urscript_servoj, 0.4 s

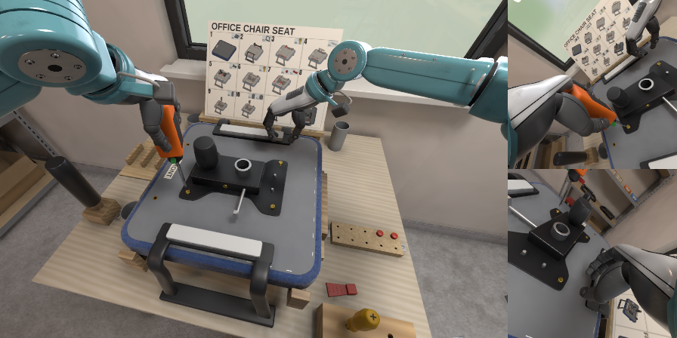R joints 100 40 -97 83 109 -51 -29, 574 -146 279, 0 0 -100, 43 90 1, 26, tips 15 26 124, 23 67 125, 6 67 125. L joints 94 33 -65 121 61 -101 66, 476 99 394, 2 3 -100, -98 18 -1, 35, tips 22 -20 124, 23 -72 126, 6 -69 124. Torso joints 291. Base. Camera 152 -11 644, 66 -9 -75, -14 -99 0
servoj([1.7498, 0.7036, -1.6883, 1.4503, 1.9061, -0.8880, -0.4984]) # right
rq_move(186) # right
set_thumb([0.015, 0.026, 0.124]) # right
set_index([0.023, 0.067, 0.125]) # right
set_middle([0.006, 0.067, 0.125]) # right
servoj([1.6360, 0.5763, -1.1307, 2.1032, 1.0642, -1.7660, 1.1568]) # left
rq_move(163) # left
set_thumb([0.022, -0.020, 0.124]) # left
set_index([0.023, -0.072, 0.126]) # left
set_middle([0.006, -0.069, 0.124]) # left
set_torso([0.291])
set_base([0.000, 0.000, 0.0000])

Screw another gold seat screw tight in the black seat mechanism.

servoj([1.7496, 0.7039, -1.6886, 1.4513, 1.9054, -0.8874, -0.4977]) # right
rq_move(185) # right
set_middle([0.006, 0.066, 0.125]) # right
servoj([1.5998, 0.5968, -1.1429, 2.1388, 1.0282, -1.7432, 1.1738]) # left
rq_move(203) # left
set_thumb([0.021, -0.062, 0.107]) # left
set_index([0.021, -0.048, 0.118]) # left
set_middle([0.005, -0.050, 0.116]) # left
